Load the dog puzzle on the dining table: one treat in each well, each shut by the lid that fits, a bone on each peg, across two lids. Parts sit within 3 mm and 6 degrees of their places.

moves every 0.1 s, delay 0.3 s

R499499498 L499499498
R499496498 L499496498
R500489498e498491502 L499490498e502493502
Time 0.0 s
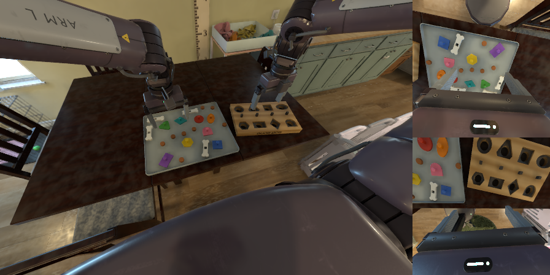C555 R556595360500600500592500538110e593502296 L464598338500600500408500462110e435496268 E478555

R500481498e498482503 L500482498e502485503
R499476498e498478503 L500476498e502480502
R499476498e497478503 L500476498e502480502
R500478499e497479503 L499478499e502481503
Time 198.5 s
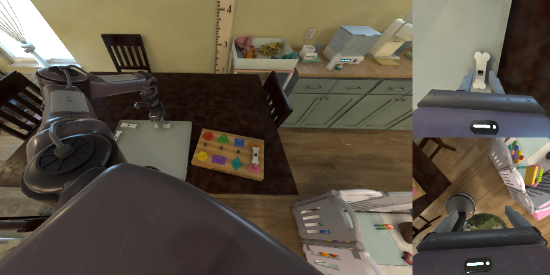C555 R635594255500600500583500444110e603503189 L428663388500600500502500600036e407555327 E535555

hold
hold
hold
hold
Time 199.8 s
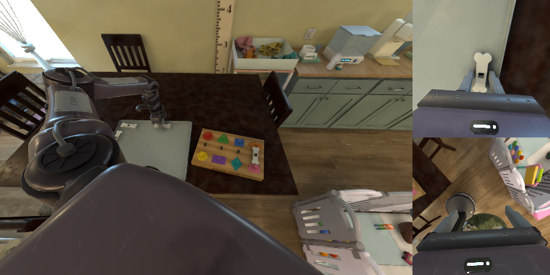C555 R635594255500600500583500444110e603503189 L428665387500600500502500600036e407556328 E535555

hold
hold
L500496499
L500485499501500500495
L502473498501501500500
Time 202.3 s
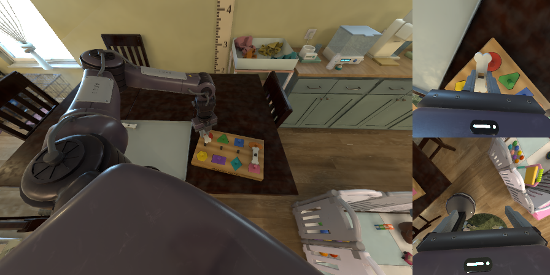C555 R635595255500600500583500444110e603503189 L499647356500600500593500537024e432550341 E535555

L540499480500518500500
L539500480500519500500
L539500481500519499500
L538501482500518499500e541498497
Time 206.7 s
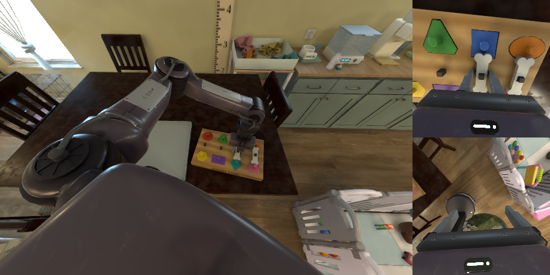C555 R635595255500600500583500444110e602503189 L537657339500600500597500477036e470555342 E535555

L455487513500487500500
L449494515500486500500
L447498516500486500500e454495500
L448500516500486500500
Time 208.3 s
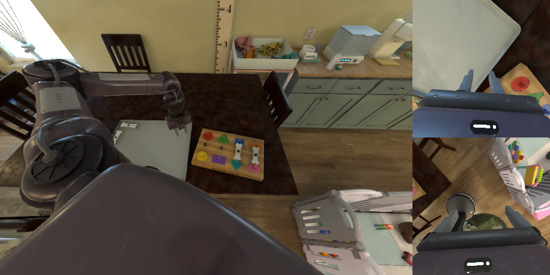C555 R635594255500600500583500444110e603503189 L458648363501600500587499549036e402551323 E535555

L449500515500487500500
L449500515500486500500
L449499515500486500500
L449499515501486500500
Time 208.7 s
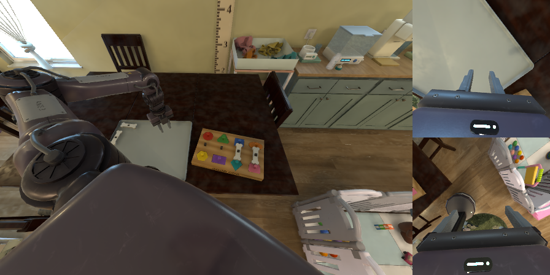C555 R635594255500600500583500444110e603503189 L435648370500600500575500566036e394551315 E535555

L450499515501486500500
L450499515500487501500
L449500515500487501500
L450501514500486500500
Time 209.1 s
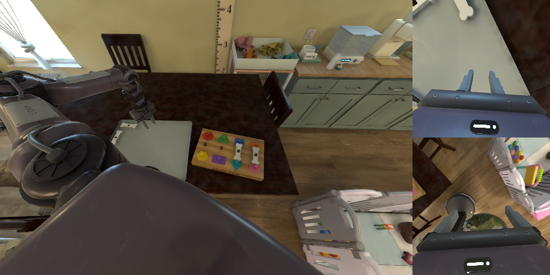C555 R635594255500600500583500444110e604503189 L413648377501600500559499581036e392551311 E535555

L452502514501486500500
L454505513501486501500
L460508511500486501500e519503523
L470511509500486501500
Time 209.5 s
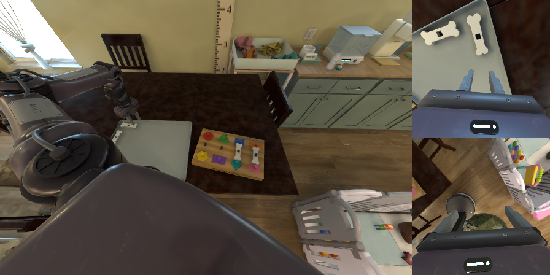C555 R635594255500600500583500444110e604503189 L390649383501600500541500591036e394551315 E535555

L482509507501487501500
L491510500500488500500
L497506499501490500500
hold
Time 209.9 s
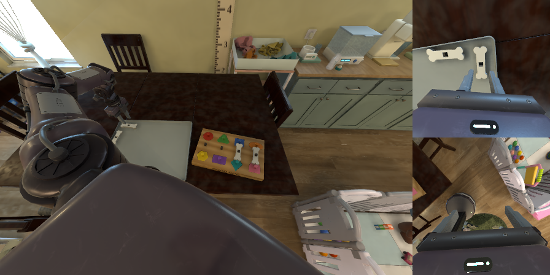C555 R635594255500600500583500444110e604503189 L376654388500600500519500598036e402554323 E535555

hold
hold
hold
hold
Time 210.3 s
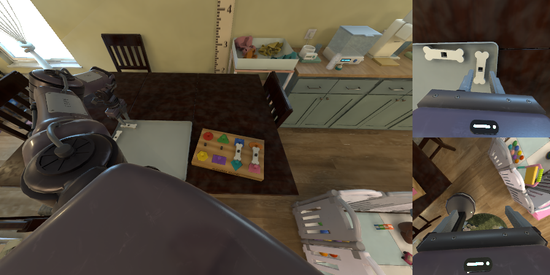C555 R635594255500600500583500444110e604503189 L376655388500600500512500599036e403555323 E535555

hold
L502498497
hold
hold
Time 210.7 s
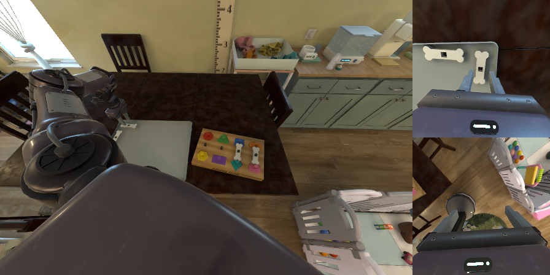C555 R635594255500600500583500444110e604503189 L376656388500600500513500599036e403555323 E535555

hold
hold
L501507498
L500516498
L500519498
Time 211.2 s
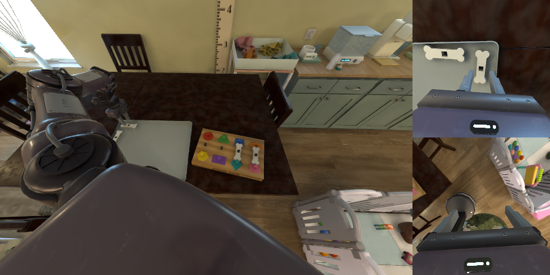C555 R635594255500600500583500444110e604503189 L376655388500600500513500599036e402555323 E535555

L501517499500500500500
L500511499
L500506498
hold
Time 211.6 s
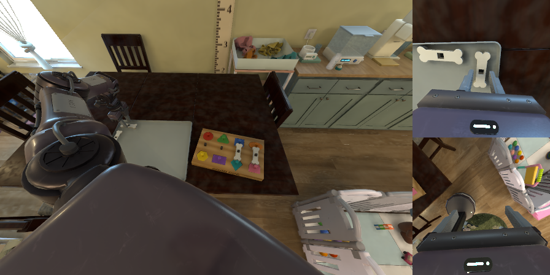C555 R635594255500600500583500444110e604503189 L376662387500600500513500599036e405558325 E535555

hold
hold
hold
L500499499500500500485
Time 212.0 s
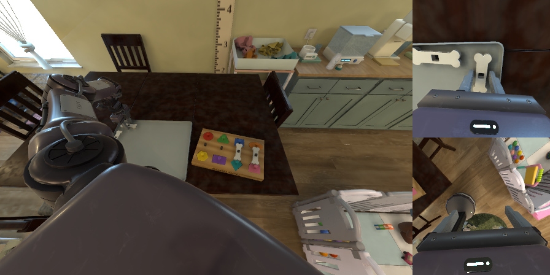C555 R635594255500600500583500444110e604503189 L376665387500600500513500599036e406559325 E535555

hold
hold
hold
L501498498
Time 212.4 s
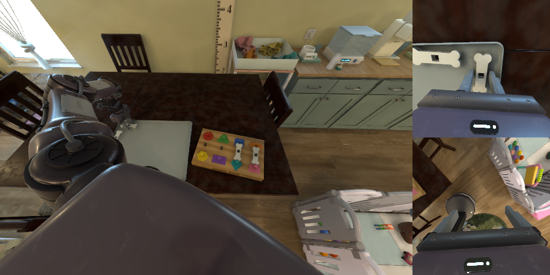C555 R635594255500600500583500444110e604503189 L376665388500600500513500599036e406559326 E535555

hold
L501496499
L500486498500500500495
L502473497500501500500
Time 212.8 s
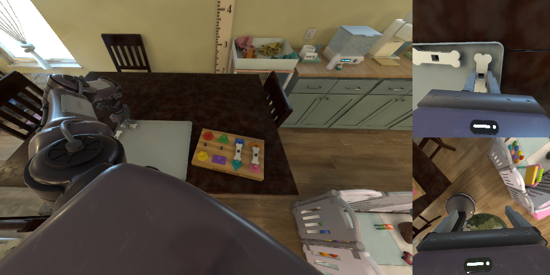C555 R635594255500600500583500444110e604503189 L376665388500600500513500599024e406559326 E535555

L511464494500506500500
L522462491500512500500
L535471487500515500500
L544483484500516500500
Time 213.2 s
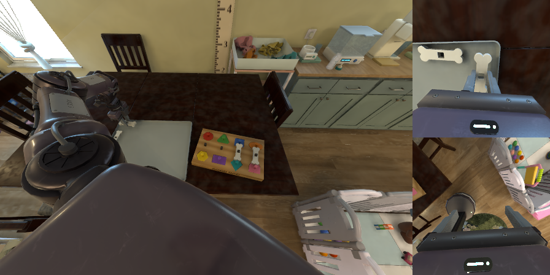C555 R635594255500600500583500444110e604503189 L380653386500600500519500598024e401554321 E535555

L548493483500516500500
L549498484499516500500
L550499483499516499500
L550499483500516499500
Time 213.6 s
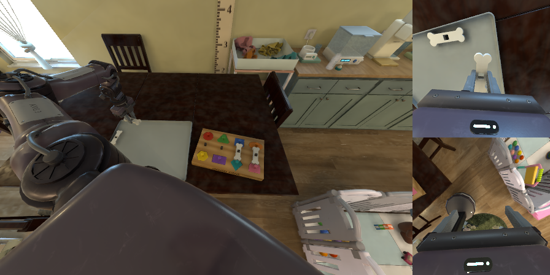C555 R635594255500600500583500444110e604503190 L396647382499600501539499592024e392551312 E535555

L549499482500515500500
L549499482500516500500
L549499483500516499500
L549499484500516499500
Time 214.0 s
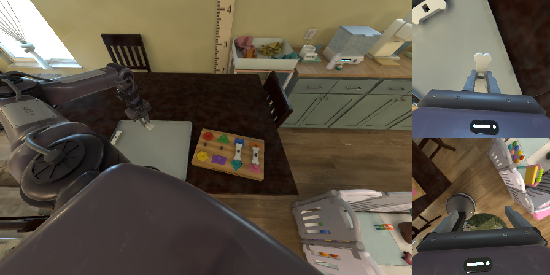C555 R635594255500600500583500444110e604503189 L418647375500600500560500580024e392551311 E535555

L548499484500516500500
L548500483500516500500
Re501500503 L549499483500516500500e518497521
L549499483500515500500
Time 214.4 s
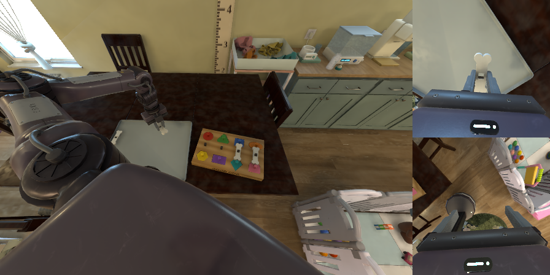C555 R635594255500600500583500444110e603503189 L439647368500600500578500563024e395551316 E535555

L548498484500515500500
L548500482499516500500
L548499483500516499500
L548499483500516499500
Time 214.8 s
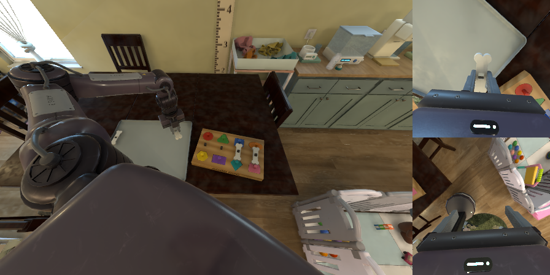C555 R635595255500600500583500444110e603503189 L463647361499600500592501539024e403550325 E535555

L548499483500516500500e538497523
L548499483500516500500e541496522
L548499484500516500500e543498520
L547500484500516500500e545500516
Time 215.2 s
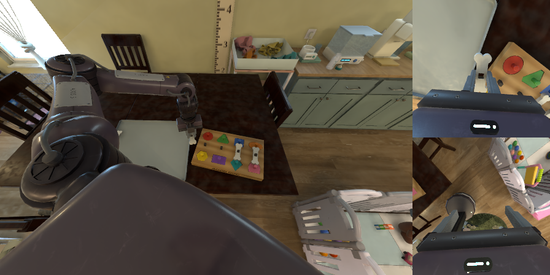C555 R635595255500600500583500444110e603503189 L482647355500600500598500519024e417550335 E535555

L546500485500515499500e545500512
L544501485500515499500
L535503487500514500500
L525506490500512500500
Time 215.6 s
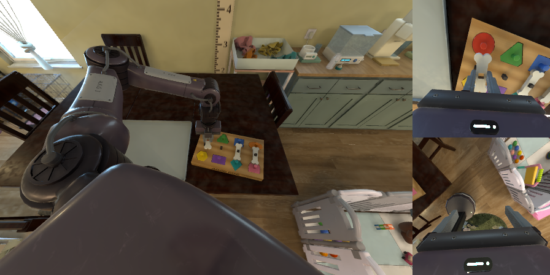C555 R635594255500600500583500444110e603503189 L503647348500600500600500494024e436549342 E535555

L514507494500507499500
L506507498500503499500
hold
L498501500
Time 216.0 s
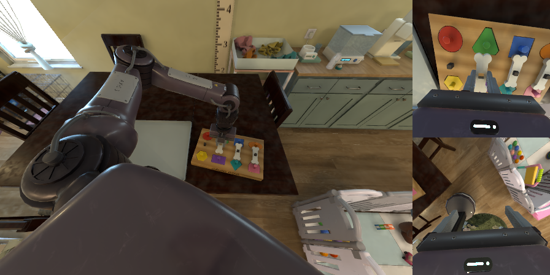C555 R635594255500600500583500444110e602503189 L516649344500600500597500477024e448550344 E535555

hold
hold
hold
hold
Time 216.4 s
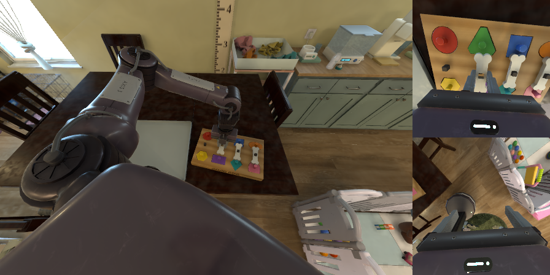C555 R635594255500600500583500444110e603503189 L516651344500600500597500477024e449551344 E535555

hold
L497500500
hold
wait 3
L498501500
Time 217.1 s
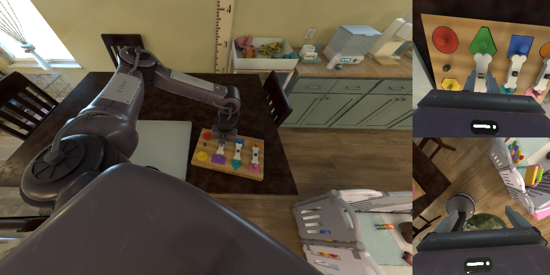C555 R635594255500600500583500444110e603503189 L516651344500600500597500477024e449551344 E535555

L498502500
L498503500
L499504499
L499505499
L499505499
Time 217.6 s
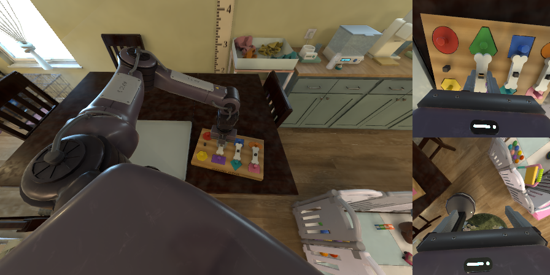C555 R635594255500600500583500444110e603503189 L516652345500600500597500477024e448551344 E535555

L499505500
L499505500
L499505500
L499504499
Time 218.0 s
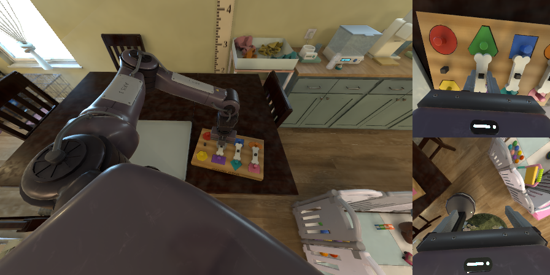C555 R635594255500600500583500444110e603503189 L516654344500600500597500477024e449553344 E535555

L499504499
L499504499
hold
hold
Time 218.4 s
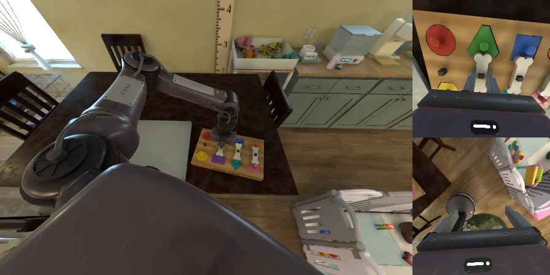C555 R635594255500600500583500444110e603503189 L516657344500600500597500477024e450554344 E535555

L499500500500500500512
hold
hold
hold
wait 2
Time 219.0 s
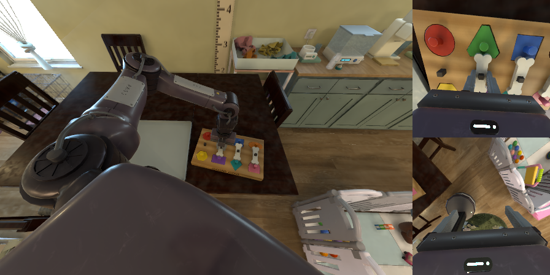C555 R635594255500600500583500444110e603503189 L516657345500600500597500477033e450554344 E535555

L498498499
L497489499
L495478500
L480476502
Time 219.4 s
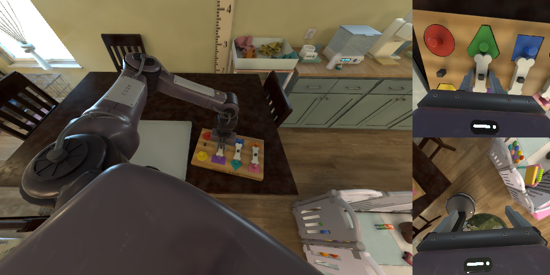C555 R635594255500600500583500444110e603503189 L516657344500600500597500477036e450554344 E535555

L462482505500499500500
L451489507e456492493
L447496507500499500500e454494489
L447500507500499500500
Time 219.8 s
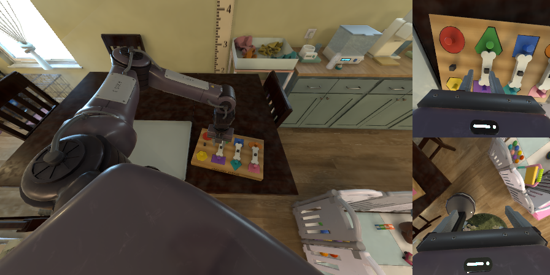C555 R635595255500600500583500444110e602503189 L507649346500600500597500477036e439550343 E535555

L448500507500499500500
L449499507500499500500
L449499507500498500500
L448500507
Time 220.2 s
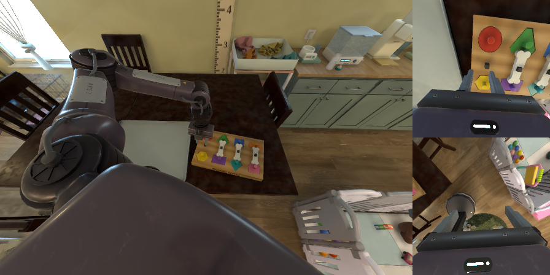C555 R635595255500600500583500444110e604503189 L485648349500600500598500479036e419549335 E535555

L448500506
L449500506500499501500
L449499507
L449499507500499500500e476506470
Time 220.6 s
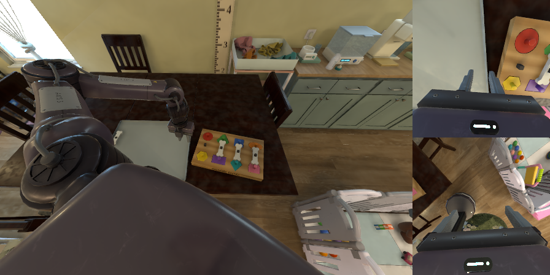C555 R635595255500600500583500444110e603503189 L462648352501600500598499480036e401550322 E535555

L448500507500498500500e480506470
L449500507e483506472
L449499507
L448499506500499500500
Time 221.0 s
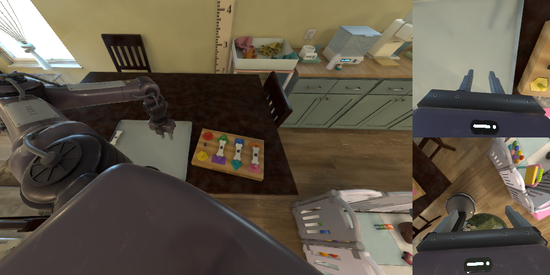C555 R635594255500600500583500444110e603503189 L440648355500600500598500482036e389552308 E535555

L449499506
L449500507500499501500e494502485
L449500507500498501500e496503489
L450499507
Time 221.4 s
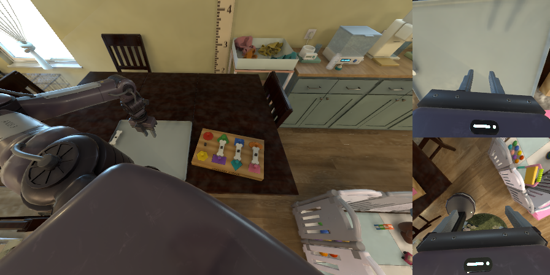C555 R635594255500600500583500444110e604503189 L417648358501600500599499484036e384553297 E535555

L449499506
L449500506501499500500
L450501507
L451504506500499501500
